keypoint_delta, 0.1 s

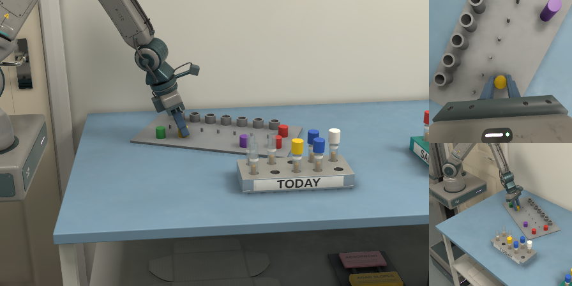R -91 615 1618, 32 94 10, 24 2 -97, 25. Base. Camera 1492, -1 38 93, 100 1 0

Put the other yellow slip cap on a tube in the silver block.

R500497500501500496499500505 B500500500
